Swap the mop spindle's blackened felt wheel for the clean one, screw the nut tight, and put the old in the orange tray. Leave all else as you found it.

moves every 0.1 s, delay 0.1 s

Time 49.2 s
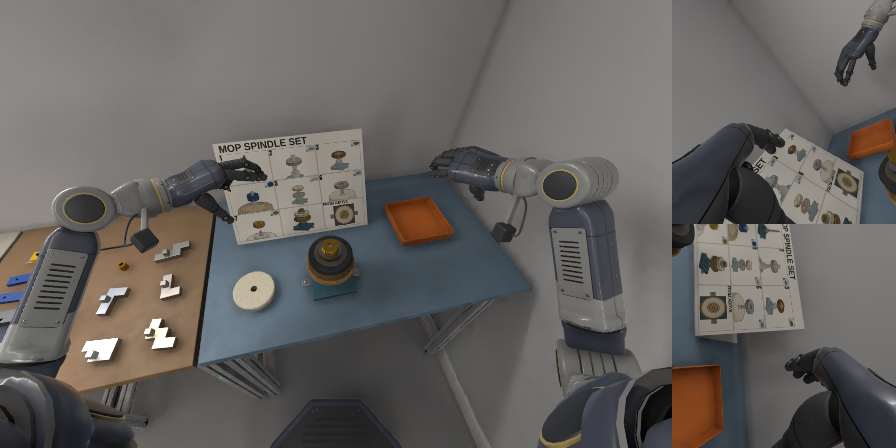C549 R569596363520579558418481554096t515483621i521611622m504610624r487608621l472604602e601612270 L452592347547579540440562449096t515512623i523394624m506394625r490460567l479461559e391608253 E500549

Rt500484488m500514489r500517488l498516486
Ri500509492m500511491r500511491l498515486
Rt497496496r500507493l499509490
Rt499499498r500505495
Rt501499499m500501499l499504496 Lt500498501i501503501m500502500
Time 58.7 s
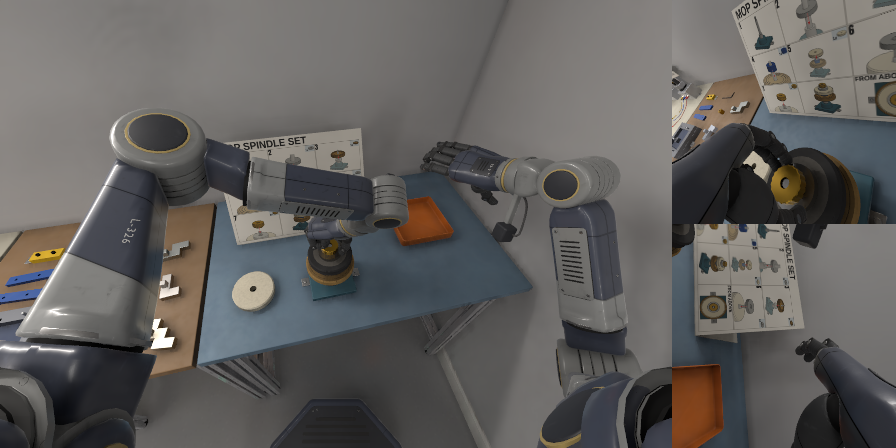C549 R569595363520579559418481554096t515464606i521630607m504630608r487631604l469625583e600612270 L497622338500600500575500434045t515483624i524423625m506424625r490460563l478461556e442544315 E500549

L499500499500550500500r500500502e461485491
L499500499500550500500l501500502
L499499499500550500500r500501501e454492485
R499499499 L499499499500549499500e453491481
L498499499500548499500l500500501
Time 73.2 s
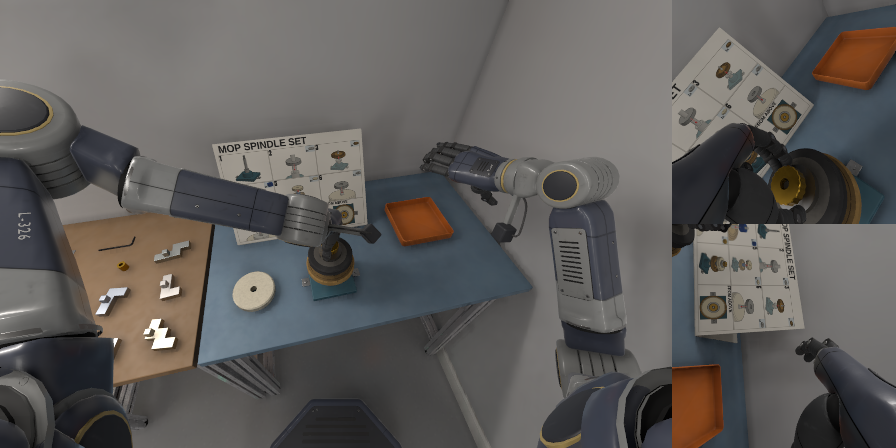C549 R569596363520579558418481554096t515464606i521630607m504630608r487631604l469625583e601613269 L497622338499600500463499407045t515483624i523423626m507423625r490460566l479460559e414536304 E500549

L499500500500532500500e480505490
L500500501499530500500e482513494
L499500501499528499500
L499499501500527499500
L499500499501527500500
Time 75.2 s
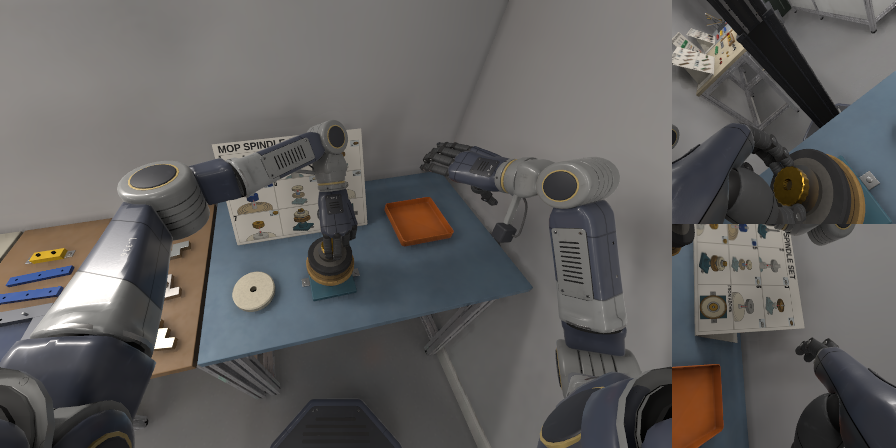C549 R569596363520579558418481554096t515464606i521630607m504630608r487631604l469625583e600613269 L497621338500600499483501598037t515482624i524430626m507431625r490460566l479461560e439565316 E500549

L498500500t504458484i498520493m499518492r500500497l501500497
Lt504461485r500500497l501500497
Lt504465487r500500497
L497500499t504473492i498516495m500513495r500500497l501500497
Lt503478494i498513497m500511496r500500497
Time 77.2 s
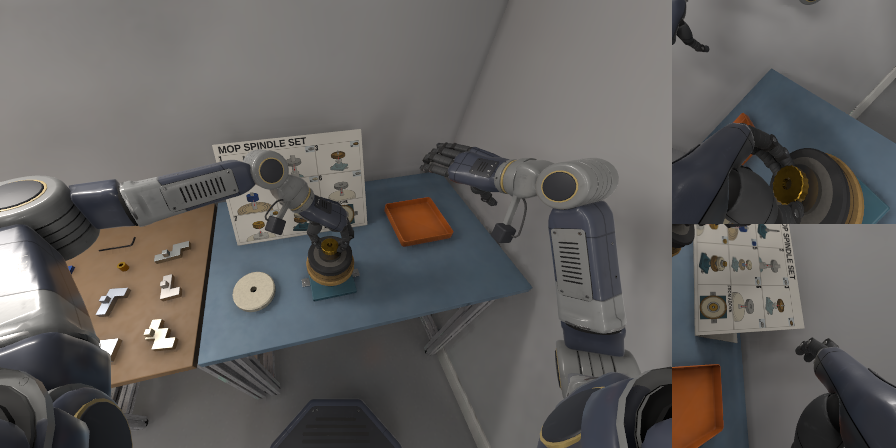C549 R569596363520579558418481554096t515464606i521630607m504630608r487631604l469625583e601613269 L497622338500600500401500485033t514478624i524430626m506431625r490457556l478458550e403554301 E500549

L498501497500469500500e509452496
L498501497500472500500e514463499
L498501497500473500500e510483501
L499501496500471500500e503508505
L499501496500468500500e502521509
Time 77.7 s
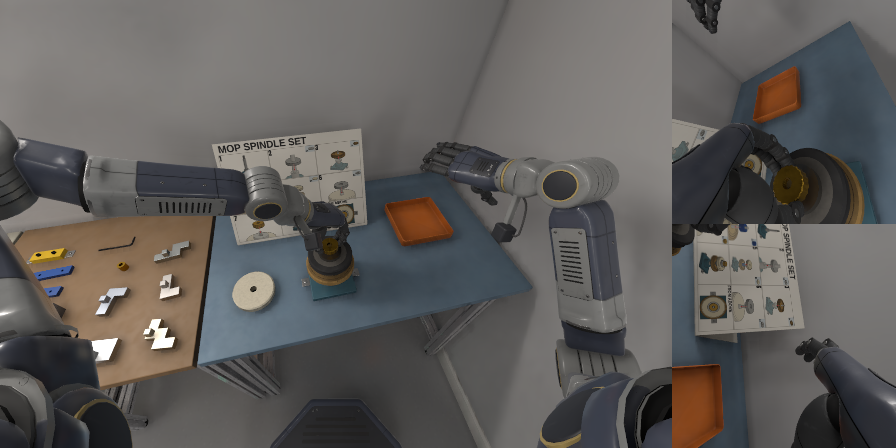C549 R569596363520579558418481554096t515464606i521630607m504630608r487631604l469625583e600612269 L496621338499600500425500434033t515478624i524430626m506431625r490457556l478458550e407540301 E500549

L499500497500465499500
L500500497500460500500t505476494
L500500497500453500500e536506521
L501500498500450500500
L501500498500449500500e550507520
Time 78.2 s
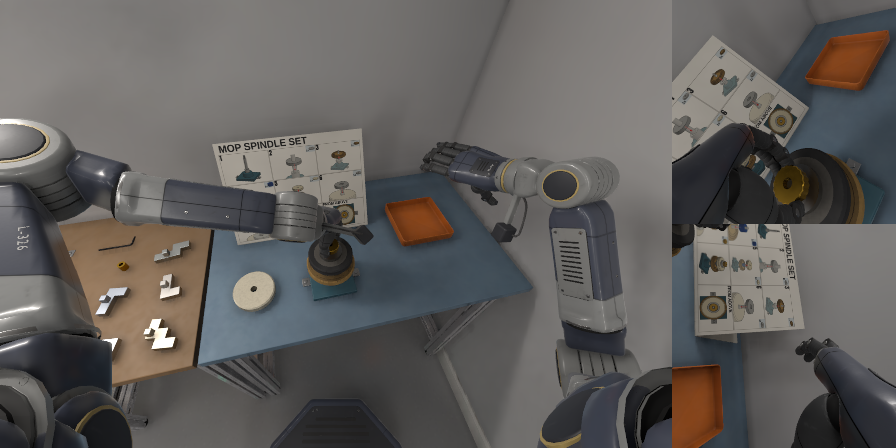C549 R569596363520579558418481554096t515464606i521630607m504630608r487631604l469625583e601612270 L496621338500600500491500400033t516479624i524430626m506432625r490457556l478458550e421547310 E500549

L501500498500448500500
L501500498500449501500e548514513
L501501498500449501500i498514496m500510496e546505508
L501501498500449500500e546485501
L501500499500449500500e544479497
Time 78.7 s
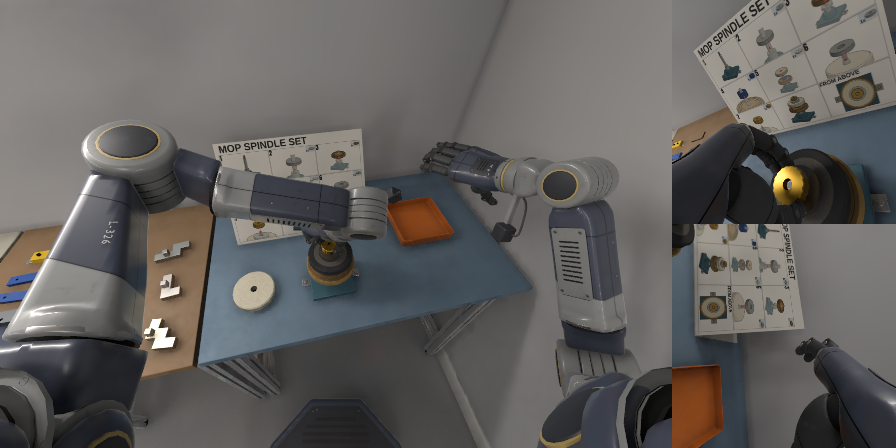C549 R569596363520579558418481554096t515464606i521630607m504630608r487631604l469625583e601613270 L496622338500600499577500436033t515479624i524431625m506432625r490457556l478458550e445547316 E500549

L501500499500449500500e538486496
L501500499500457500500e529492496
L501500500501468500500t503478495i498512497m500509497e519497497
L500500500501482500500t501491499i499505499m500504499
L500500500t500501500i500499500m500500499
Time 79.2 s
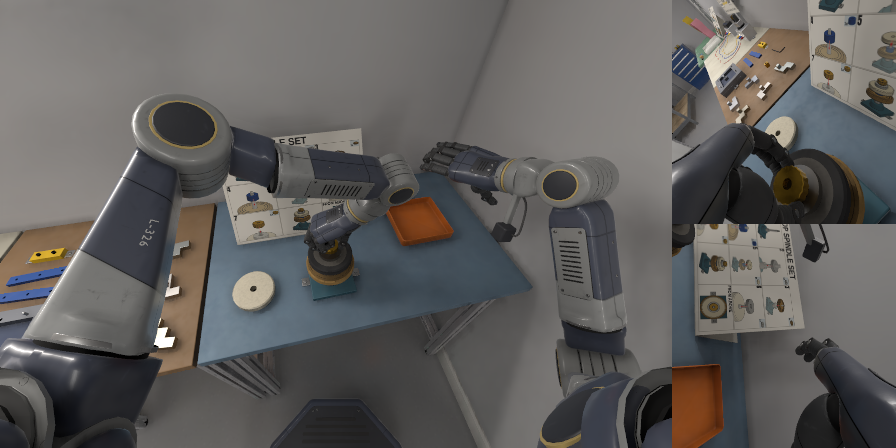C549 R569596363520579558418481554096t515464606i521630607m504630608r487631604l469625583e601612270 L496621338500600500600500506033t514479624i523430626m507431625r490457556l478458550e458543314 E500549

L500500500500501500500t501502500i500498500m500499500
L500500500500503500500t501503500i500497500m500498500
L500500499500510499500t501504500i500497500m500497500
L500500499500520499500i500495500m500495500r500502504l500501503e496490498
L499499499500533500500t500501500i500497500m500495500
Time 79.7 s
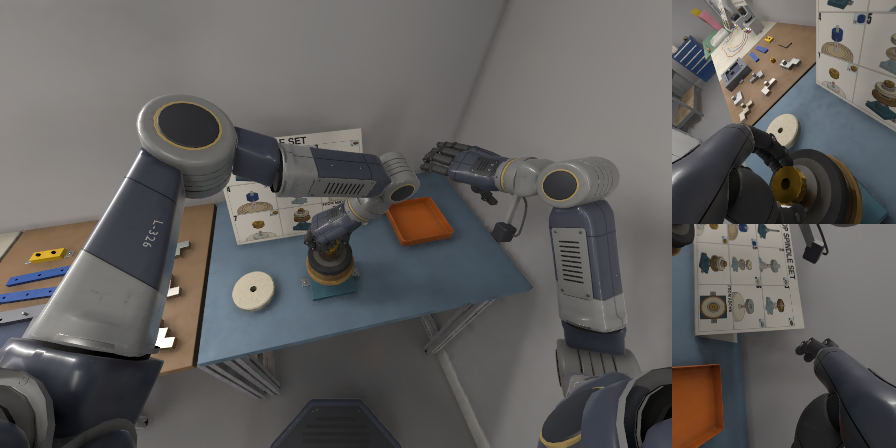C549 R569596363520579558418481554096t515464606i521630607m504630608r487631604l469625583e600612269 L496621338500600500600500497042t515483625i524426626m506427625r490457556l478458551e457541314 E500549

L498499499500544500500r500502507l501502506
L498499498500549500500t500499500m500499500r500500504l501501503e477483496
L498499498500550500500r500500504e469490497
L499500499500550500500l500500502e460499498
L499500499500550500500r500500502e454504497
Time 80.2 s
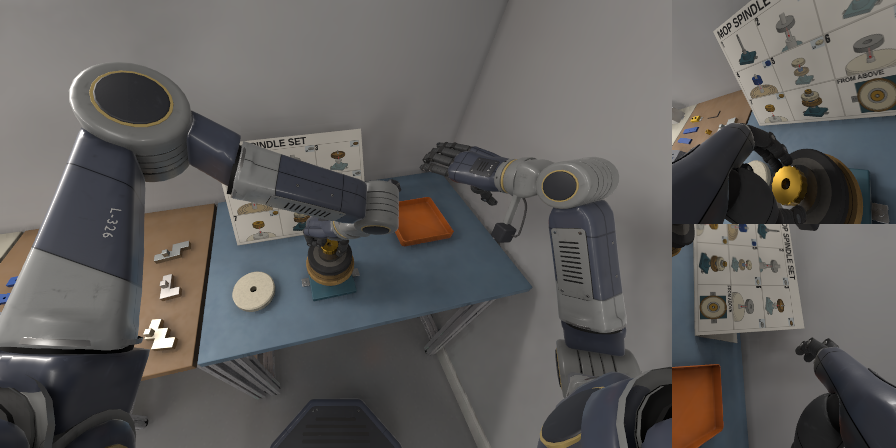C549 R569596363520579559418481554096t515464606i521630607m504630608r487631604l469625583e600613270 L496621338500600499563500422045t515483625i524424626m507423625r490459563l479460556e442535312 E500549

L499499499501549499500r500500502
L499500499500549499500l500500502e448506489
L499500499500550500500r500501501
L499499499500550500500
L499499499500543499500l501501501
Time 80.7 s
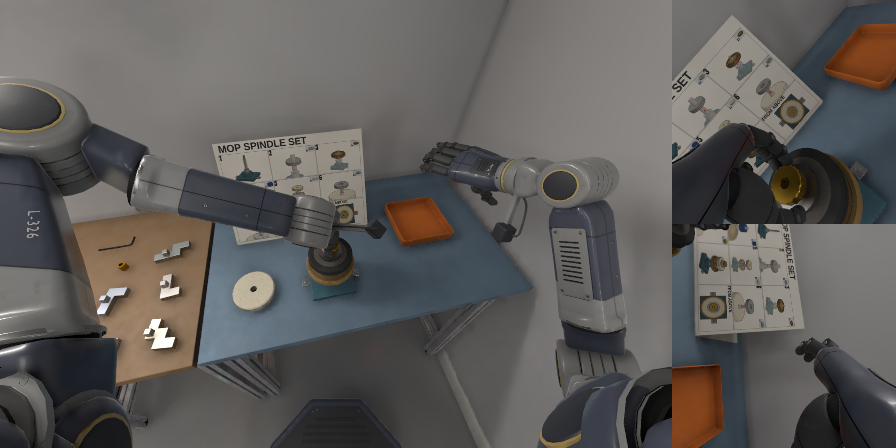C549 R569596363520579558418481554096t515464606i521630607m504630608r487631604l469625583e601612269 L496621338499600500472499404045t515483625i524424626m507423625r490459566l478460559e416537305 E500549

L499500500500535499500
L499500500499531499500e481508491
L499499500499529499500
L499499501500528499500
L499500500501528500500e485535500
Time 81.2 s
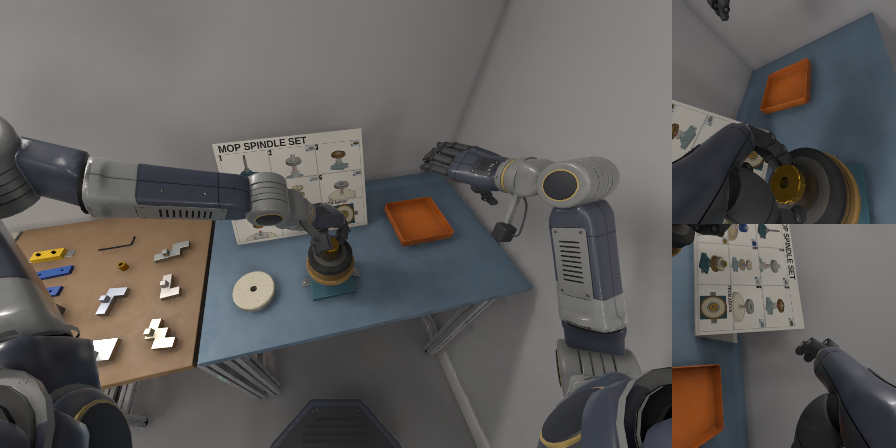C549 R569596363520579558418481554096t515464606i521630607m504630608r487631604l469625583e601612270 L496621338500600499420499440045t515483625i524424626m507423625r490460566l479461560e405541300 E500549

L499500499500529500500
L499500499500532500500
L499500499500536500500
L500500499500539500500e514533511
L500500499500544500500
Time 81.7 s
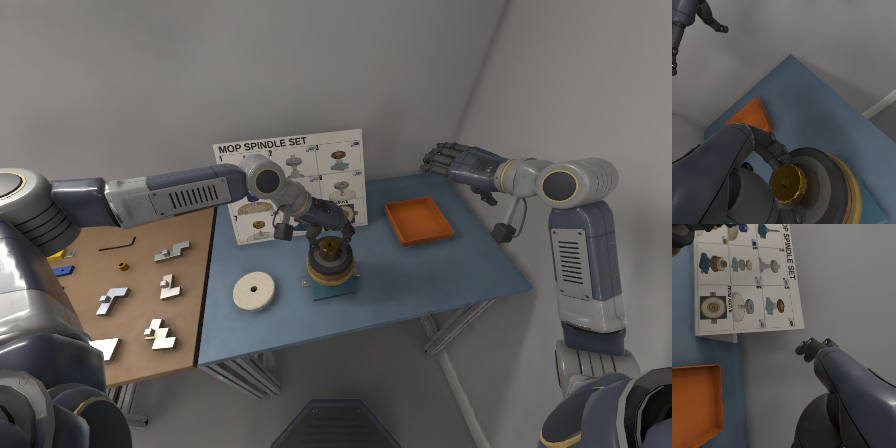C549 R569596363520579558418481554096t515464606i521630607m504630608r487631604l469625583e601613269 L496622338500600499400500496045t515483625i524424626m507423625r490460566l479461560e405563303 E500549

L500500499501549500500e534514520
L501500498501551500500
L501499499500551500500e548500521
L500499499500550501500
L499499499501547501500t500495500i500506500m500505500
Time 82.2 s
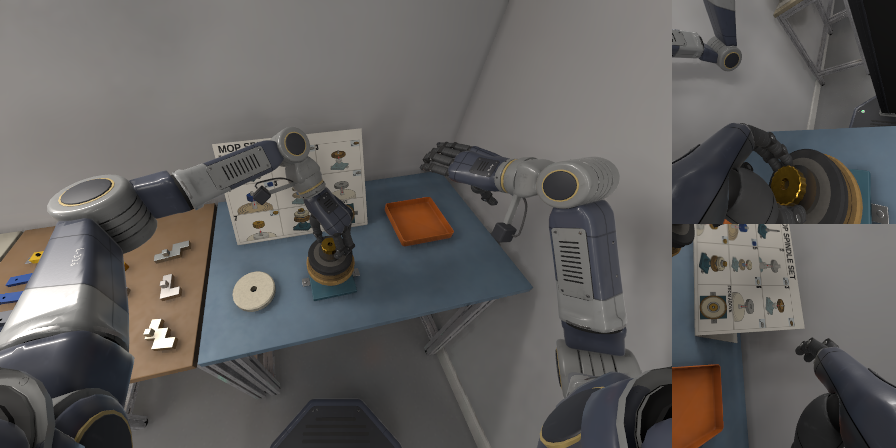C549 R569596363520579558418481554096t515464606i521630607m504630608r487631604l469625583e601612269 L497621338501600499436501577045t515483625i524424626m507423625r490460566l479461560e426567313 E500549

L499499499501538501500e540492509
L499499500501526501500t500495500i500506500m500505500
L499499500501513501500t500501500i500505500m500505500
Li500502500m500505500
Lt500487497i499507498m500504498r500500499l500500499
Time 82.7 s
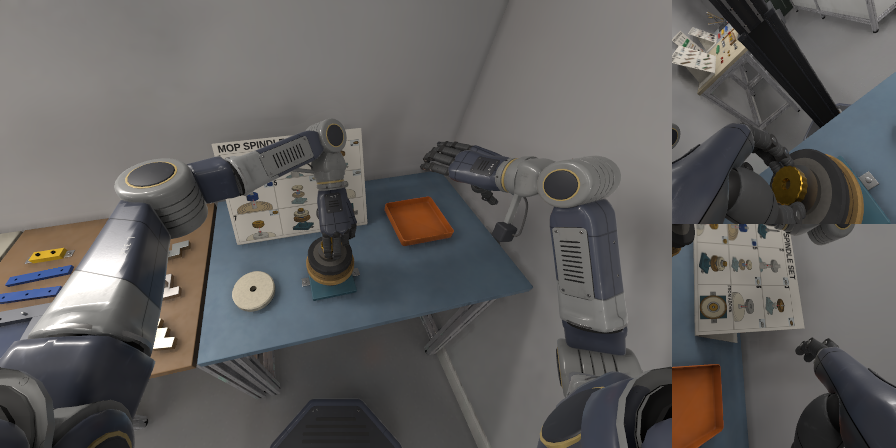C549 R569595363520579558418481554096t515464606i521630607m504630608r487631604l469625583e601612270 L496621338501600499482501598037t515481625i524430626m507429626r490460566l479461560e438564316 E500549

Lt502470492i498514496m499510496r500500497l500500498
L498500500500497500500t504459485i498521493m499518492l501500497
L499499499500488500500t504462486r500500497
L499499499501475500500i497522493r500500497l501499497
L499500498501462500500t504466488i497520494m499518493r500500497e463504492
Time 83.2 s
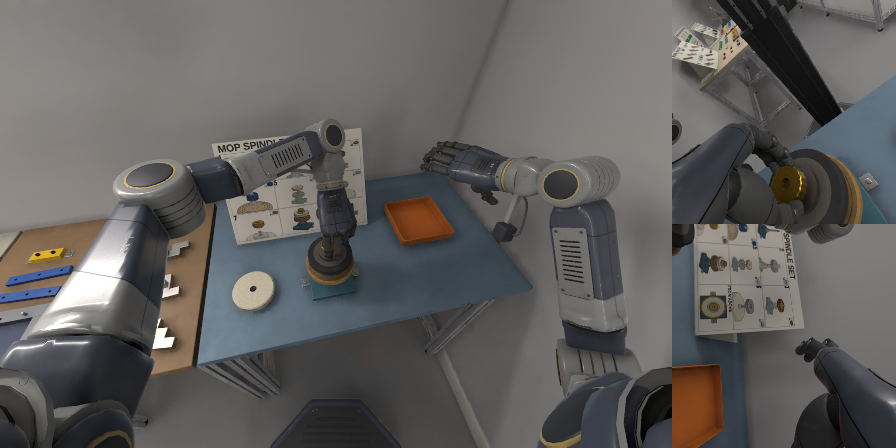C549 R569596363520579558418481554096t515464606i521630607m504630608r487631604l469625583e601612269 L496621338500600500469500595032t515477624i525431626m506430625r490460563l479461557e433566315 E500549

L498500499500453500500t504469489i497518494m499517494r500500497l500500498
L498500499500450500500t503472491i497516495m500514495r500500497l500500498e453504483
L499500499500449499500t504476493i497514496m500512496l500500498e454498480
L498500500501449499500t504478494i498513496r500499498l500499498
L498500500501451500500i498513497m500511497l500499498e467484481
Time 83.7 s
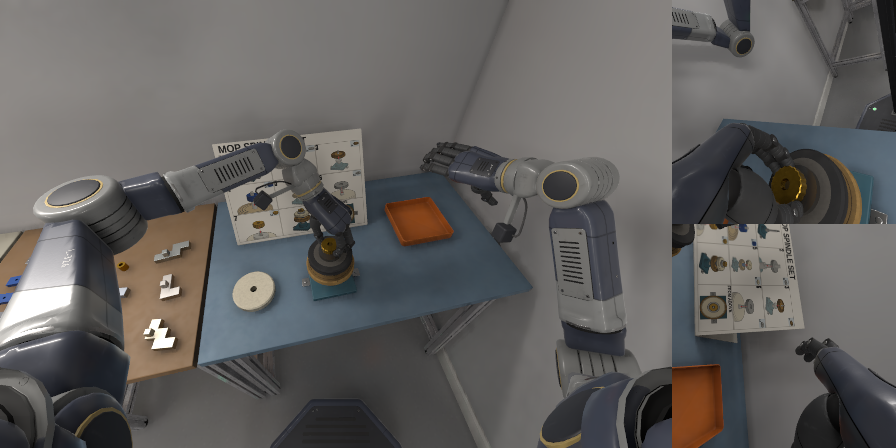C549 R569596363520579558418481554096t515464606i521630607m504630608r487631604l469625583e601613269 L497621338500600500407500536033t514478624i524431625m506430625r491460558l479460553e409565306 E500549

L498500499500455500500t503479495r499499499e477473485
L498500499500459499500t503477494m500512496r499499499l500499499e488459489
L498500499501464500500i498515496
L498500499501469501500i498514496r500499499l500499499
L498500499500472500500t504476494r500499499
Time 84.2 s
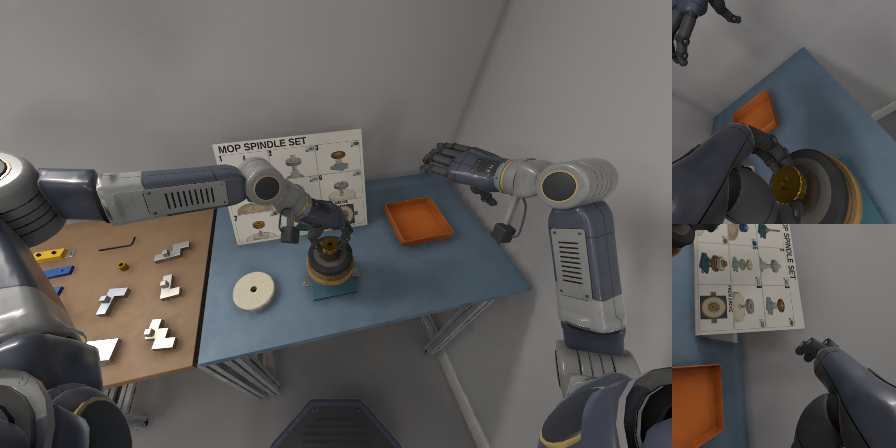C549 R569596363520579558418481554096t515464606i521630607m504630608r487631604l469625583e601613269 L497621338500600500408500460033t515478624i524431626m506429625r490459557l478459551e404544301 E500549

L498500498500473500500t504475493i498515496m499513496r500498499e515474501
L498500498500472501500e508499505
L499500498500469501500e501522509
L498500499501467500500e504532512
L498500499501461501500
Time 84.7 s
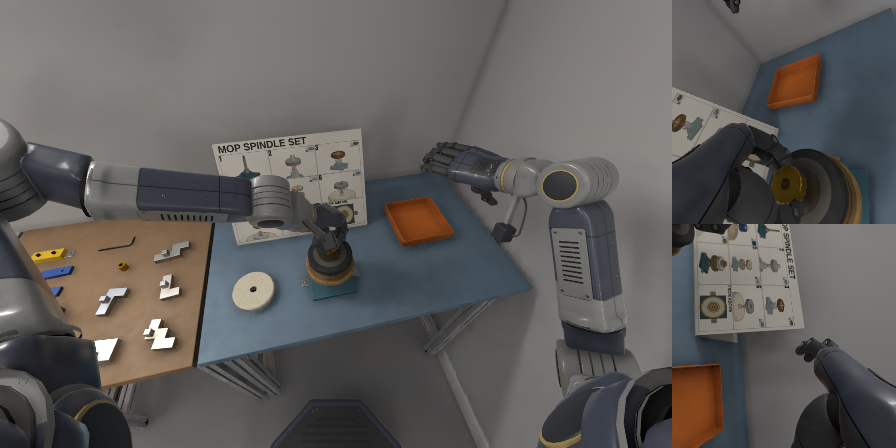C549 R569596363520579558418481554096t515464606i521630607m504630608r487631604l469625583e601613269 L496621338501600499443499418033t515478624i525431626m506429625r490457556l478458551e407546303 E500549

L499500499500454501500
L500500499500450501500t503477494i497515496m500512496e546506523
L500500499500449501500
L499500498500449501500e553502516
L499499498500449501500i497514496m501510496
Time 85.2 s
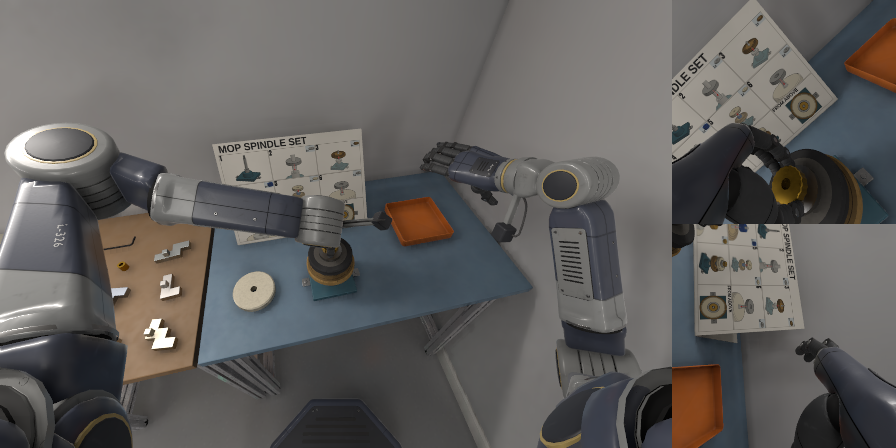C549 R569596363520579558418481554096t515464606i521630607m504630608r487631604l469625583e601613270 L496621338501600499527499404033t515478624i525431626m505430625r490457556l478458551e430550314 E500549

L500500498500449502500e548501508
L499500498500449501500e548485502
L499499498500449501500e544479498
L500499499499449501500e538485496
L500499499500457500500t504475493m500511497e529491496
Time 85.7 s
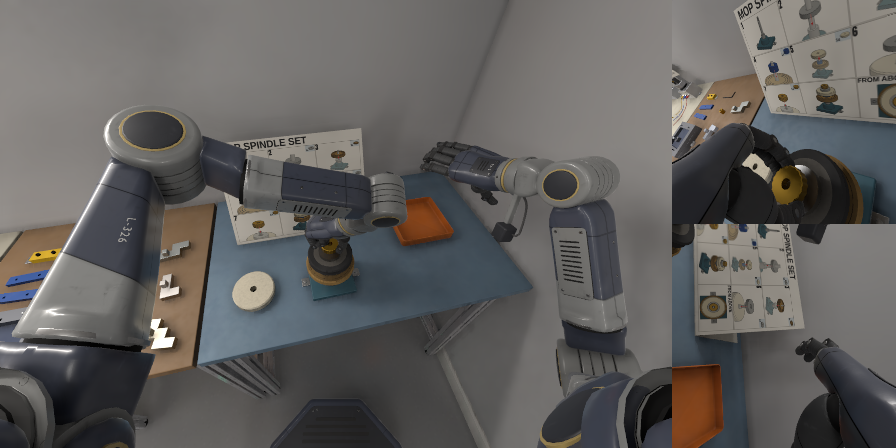C549 R569596363520579558418481554096t515464606i521630607m504630608r487631604l469625583e600613269 L496621338500600500595500468033t515478624i524431626m506430625r490457556l478458551e453544315 E500549

L500499499500468500500t503478494i498513496m500510497e519497497
L499499499500482500500t502490498i499506499m500505499
Lt500501500i499500500m500500499
L499499499500501499500t500502500i500498500m500499500
L499499499500503500500t501503500i500497500m500497500
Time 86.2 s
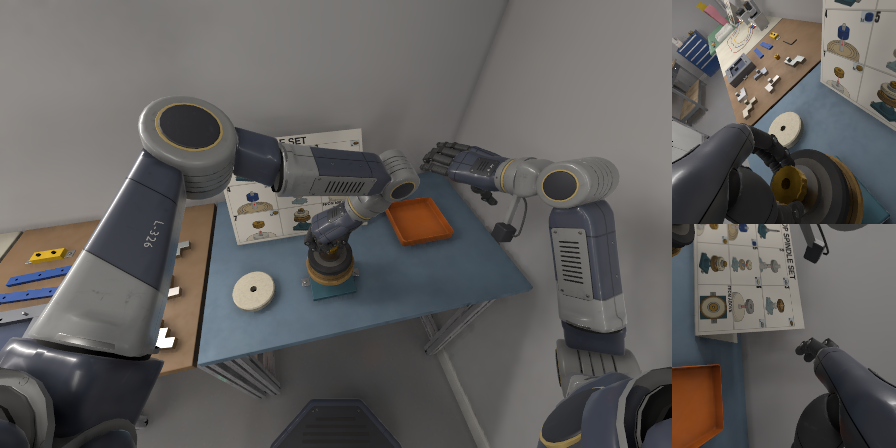C549 R569596363520579558418481554096t515464606i521630607m504630608r487631604l469625583e600612269 L496621338500600500600500508036t514480624i524429626m506428625r490457556l478458551e457543314 E500549

L499499499500510500500t501504500i500497500m500497500
L499500499500519500500i500495500m500495500r500501502l500501501e497491498
L499500499500531500500t500502500i499496500m500498500r500502506l501502505
L499499499500543500500t499500500m500499500r500501504l500501504
L499499499500549500500t500499500r500503504l500500504e478481495
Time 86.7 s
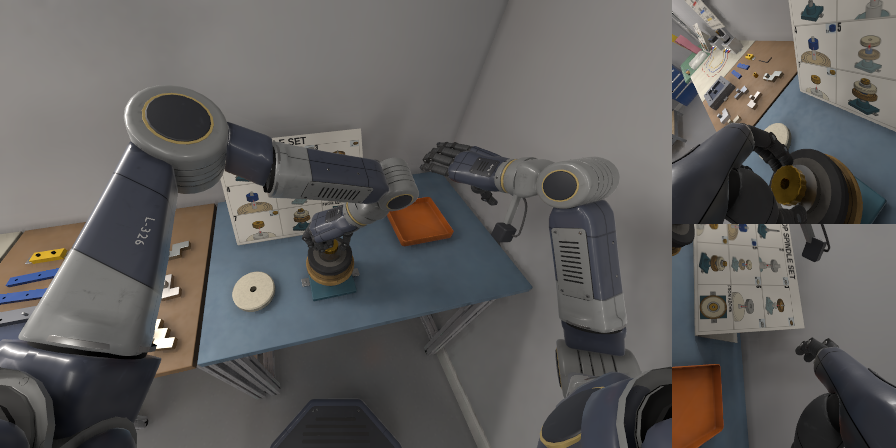C549 R569596363520579558418481554096t515464606i521630607m504630608r487631604l469625583e600613269 L496621338500600499596500470045t515484624i524424626m506424625r490458560l479460554e453538313 E500549

L498499499500550499500r500502504l500501504e469489497
L498500498500550500500l501501504e461497498
L499500499500550500500e454504497
L500499499501550499500r500500502
L499499499500549499500l500500501
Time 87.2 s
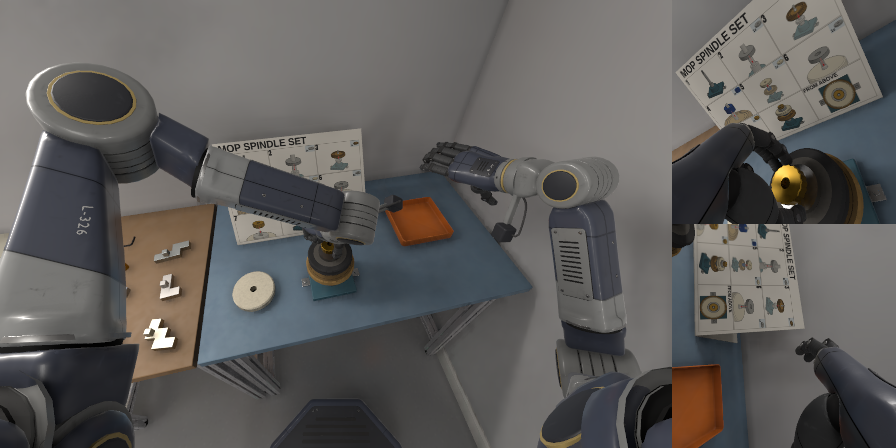C549 R569596363520579558418481554096t515464606i521630607m504630608r487631604l469625583e601612270 L496621338499600499531500405044t515483624i524423626m506424625r490461564l479461559e432535310 E500549

L499500499500549500500r500499501e447508486
L499499499500550499500
L498499499500544499500e464503483
L498500500500535499500
L499500500500530499500
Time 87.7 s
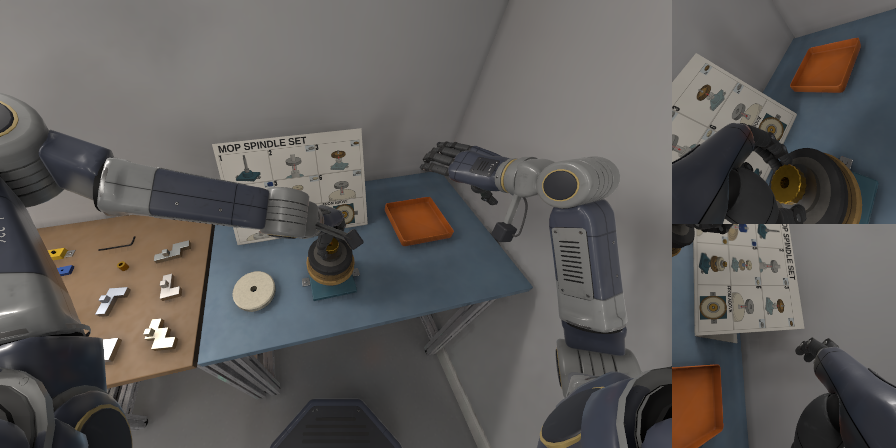C549 R569596363520579558418481554096t515464606i521630607m504630608r487631604l469625583e601613269 L497621338499600500445499416044t515483624i524423626m506424625r490460566l478461560e411537302 E500549

L500500500500529500500e486507494
L499499501500528500500
L499499500500527500500
L499500499500527500500
L499500499500530500500
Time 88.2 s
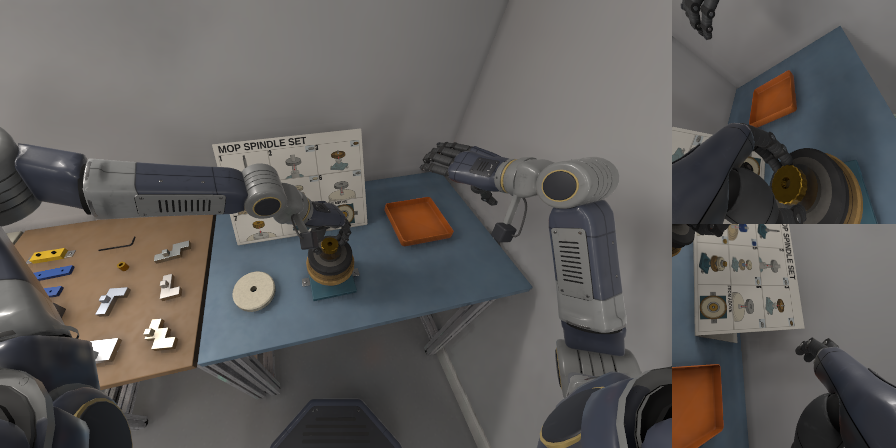C549 R569596363520579558418481554096t515464606i521630607m504630608r487631604l469625583e601613269 L496621338499600500411499455044t515483624i524423626m506424625r490460566l478461560e403547301 E500549

L500500499500535499500
L500500499500538500500e509537510
L500500499500543500500
L500499499500548500500e531517519
L500500498500550500500
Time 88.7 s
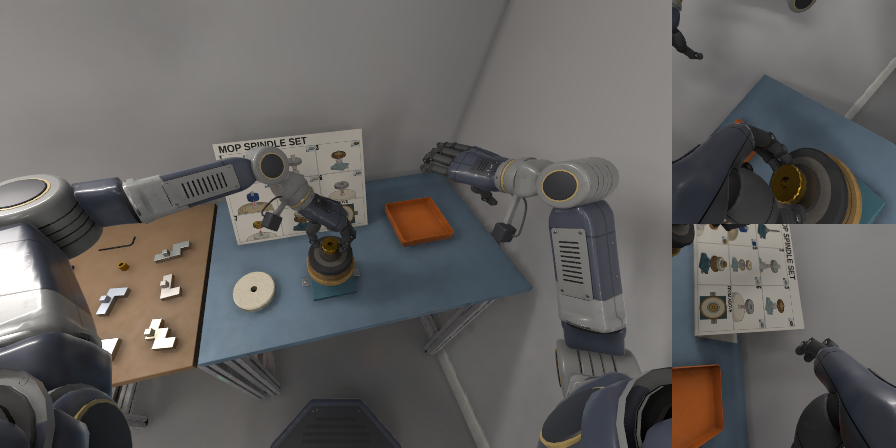C549 R569596363520579558418481554096t515464606i521630607m504630608r487631604l469625583e601613269 L496621338500600499403500525044t515483624i524423626m506424625r490460566l478461560e410565307 E500549

L500499499501550500500e548503523
L500500499501551501500
L500499499501550501500t500497500i500505500m500503500e554495517
L500500499500541501500t500495500i500506500m500505500
L499499499501530501500t500495500i500507499m500505500
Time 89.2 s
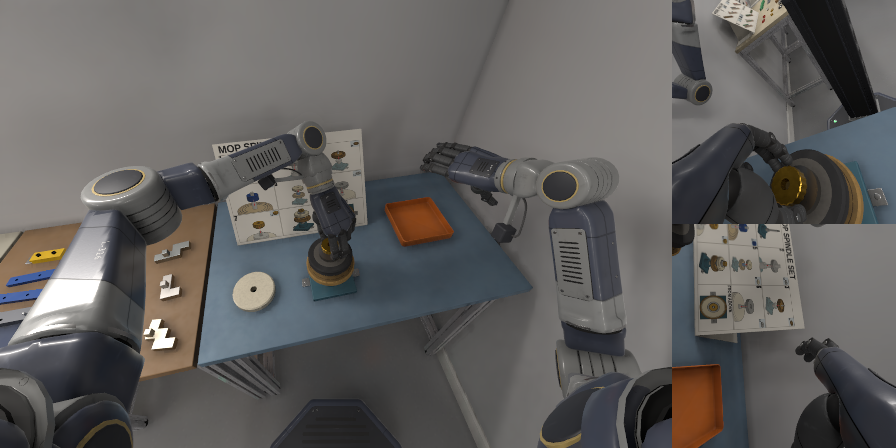C549 R569596363520579558418481554096t515464606i521630607m504630608r487631604l469625583e601612269 L497621338501600499462501593041t515482624i524426626m506425625r490460566l478461560e434565316 E500549

L498499499501517501500t500501500i500506500m500505500
Lt500499500i500502500m499500500
Lt500484497i499508498m500506498r500500499l500500499
Lt502467490i498515495m500513495r500500497l501500497
Lt504458483i498521493m500519492
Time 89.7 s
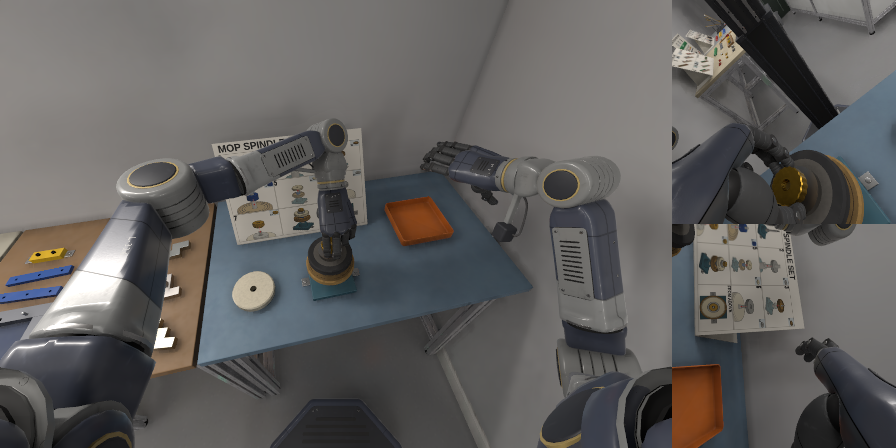C549 R569595363520579558418481554096t515464606i521630607m504630608r487631604l469625583e601612270 L496621338500600499483501598034t515479624i524430626m506430625r490460565l478461559e439564316 E500549

Lt504461484r500500497l501499497
Lt504462485i497521493r500500497l501500498
L499499498t504465487i496520494m499518493l500500498
Lt503469489i497518495m499516494r500500497l500500498
Lt503472491i497515496m499513496l500500498
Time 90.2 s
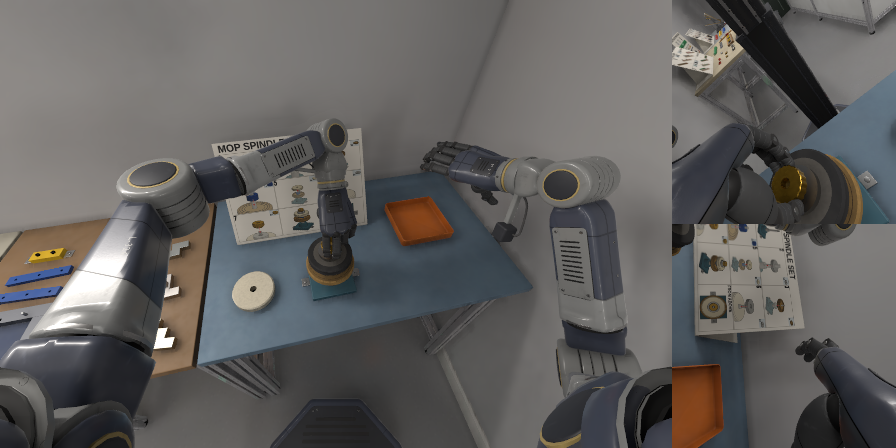C549 R569596363520579558418481554096t515464606i521630607m504630608r487631604l469625583e601612269 L496621338500600500482500598032t515477624i524430625m506430625r490460561l479460555e439564316 E500549

Lt503476493i498514497m500511497r500499497l500499498
Lt503478494i498512497l500499498
Lt502481495i498512497m500510497l500499498
Lt502482495i498511497m500509497r499499499e502505500
Ll500499499e502509500
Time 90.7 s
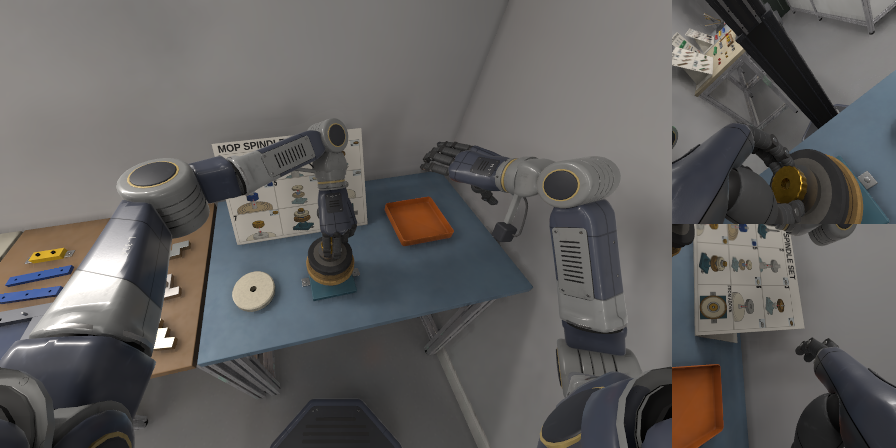C549 R569596363520579558418481554096t515464606i521630607m504630608r487631604l469625583e601612269 L496621338500600500483500598033t515478624i524430626m506430625r490459557l478459552e439565316 E500549

L500499499500498500500t502478495i498512497m500510497r500499499e501510499
L499499499501488500500t503473493i498514496m499512496r500499499e491507499
L499499499501476500500t503470491i498516496m499514495r500498499
L499499499500463500500e465506492
L499500499500452500500t503471491m500513495
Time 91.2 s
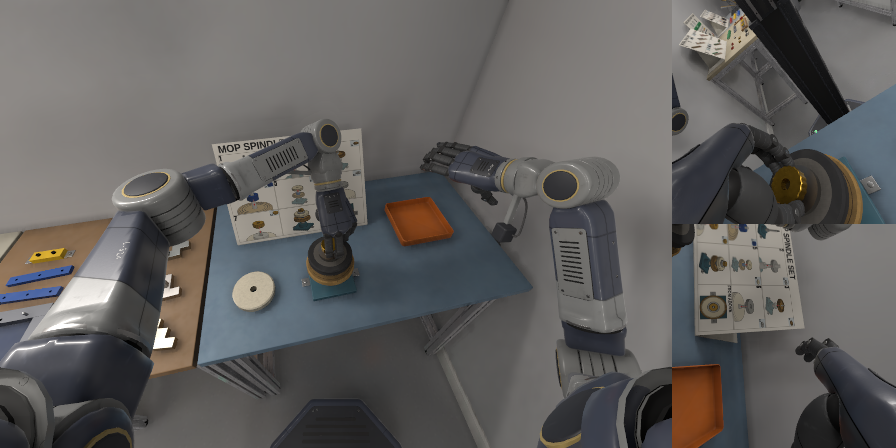C549 R569596363520579558418481554096t515464606i521630607m504630608r487631604l469625583e600612269 L496621338499600500458500591032t515478624i525431626m506430625r490457556l478458551e429569314 E500549

L499500499501446500500t503472492i497515496
L499499499501445499500t504474492i497514496m500512496
L498499499501446499500m500511496e457501477
L498500499500448500500t503477494i498513497m500510497
L499500499500455499500i498513497e475484485
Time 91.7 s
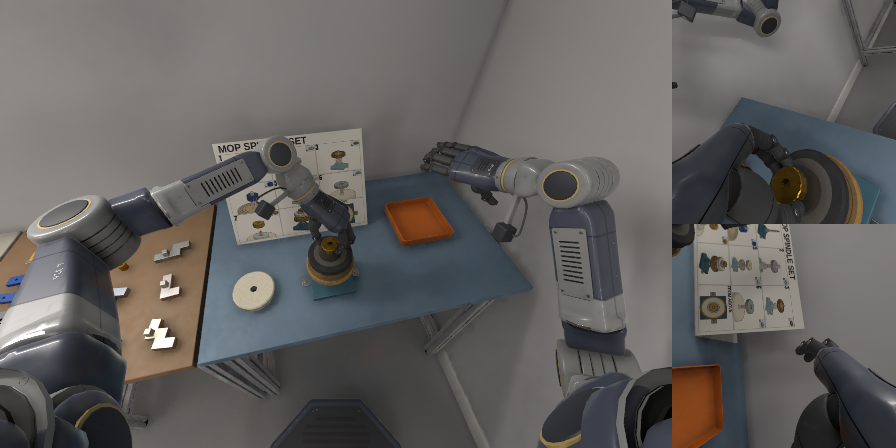C549 R569596363520579558418481554096t515464606i521630607m504630608r487631604l469625583e601612269 L497621338499600500401499514033t515478624i524430626m506430625r490457556l478458551e405571303 E500549

L499499499501461499500
L499500499501464500500t503478495i498512497m500510497e492468497
L499500499500465501500t503479495
L499500499500466501500
L499500498500466500500
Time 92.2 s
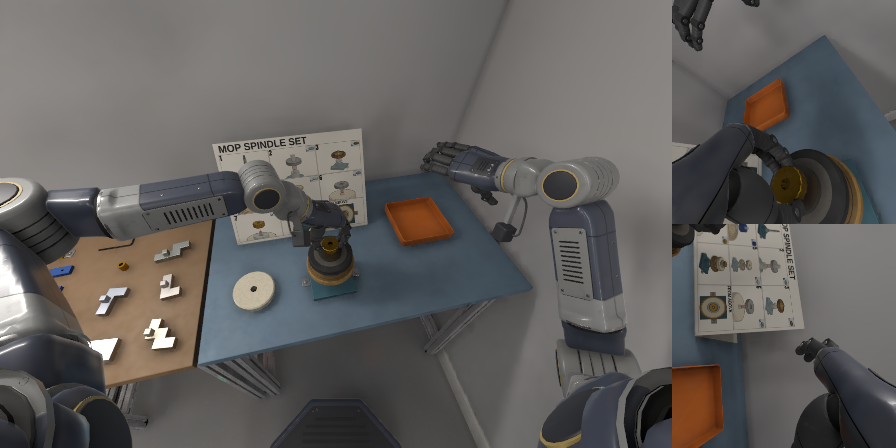C549 R569596363520579558418481554096t515464606i521630607m504630608r487631604l469625583e601612270 L497621338500600500417500445033t516478625i524430626m506430625r490457556l478458551e401557301 E500549

L499500498500464500500t502480495m500509497e514492510
L499500498500460500500
L499500498500457500500e530501519
L499500499500452500500t503479495m500510497
L499499499500448501500e550504524
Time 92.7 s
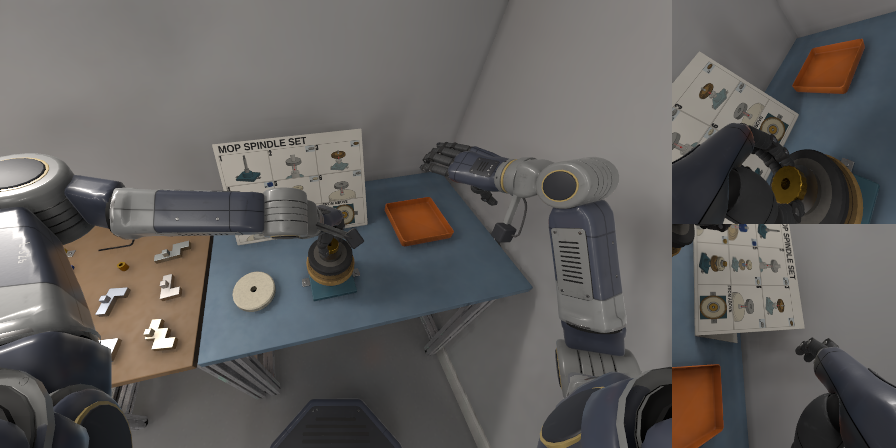C549 R569596363520579558418481554096t515464606i521630607m504630608r487631604l469625583e601613269 L497621338501600500475500403033t515478625i524430626m506430625r490457556l478458551e414556309 E500549

L500499499500445501500
L500500498500446501500e553509517
Re500500501 L500500498499456501500e543497510
L500499498499469501500e532486504
L500498498500483501500e518486501
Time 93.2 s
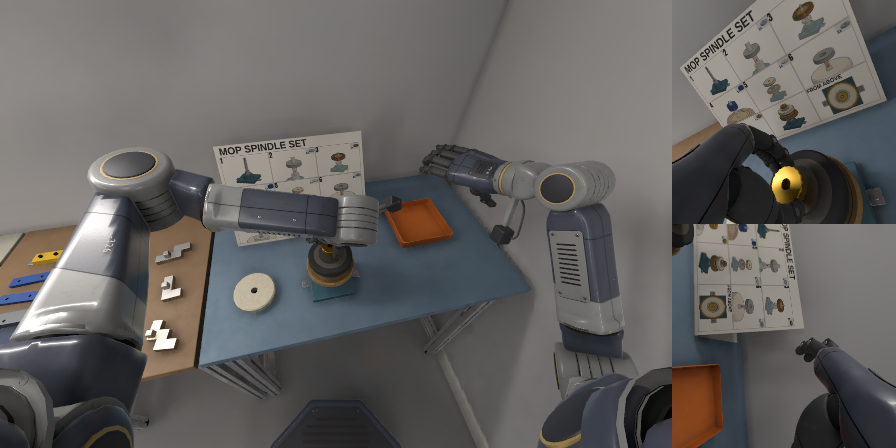C549 R569596363520579558418481554096t515464606i521630607m504630608r487631604l469625583e601613270 L496621338500600500561500421033t516478625i524430626m506430625r490457556l478458551e438555316 E500549

L500497498
L499496498499499500500e503490500
L499495498e502488499
hold
hold
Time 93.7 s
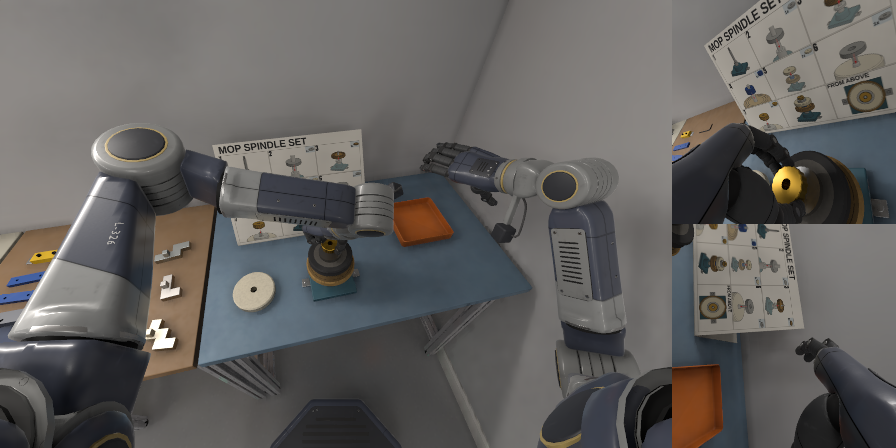C549 R569596363520579558418481554096t515464606i521630607m504630608r487631604l469625583e601613269 L496619338500600500569500427033t516478625i524430626m506430625r490457556l478458551e440550316 E500549

hold
Lt501479495
L500498499
L500495499
L499490498
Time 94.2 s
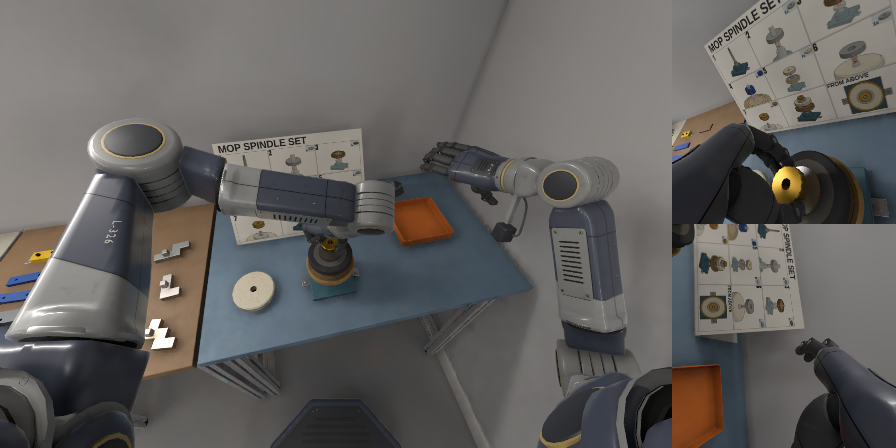C549 R569596363520579558418481554096t515464606i521630607m504630608r487631604l469625583e601612269 L497619338500600500569500427033t516478625i524430626m506430625r490457556l478458551e440550316 E500549

L499483497500502500500e498483497
L497479496500505500500e495473494
L492483491500516500500e482477492
L487491484500527500500
L484496481500532500500
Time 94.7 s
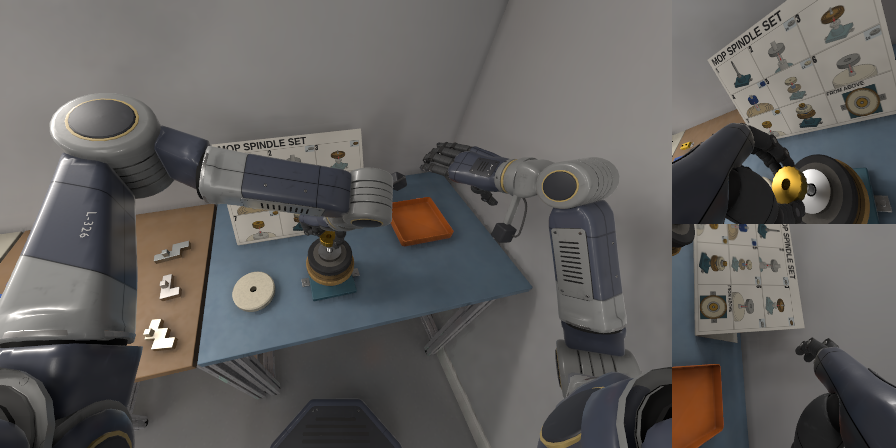C549 R569596363520579558418481554096t515464606i521630607m504630608r487631604l469625583e600613269 L494611335500600500555500416033t516478625i524430626m506430625r490457556l478458551e431540312 E500549

L483499481500533500500
L484499481500534499500
L485499481500534500500
L485499481500534500500
L485500480499534500500e446519467
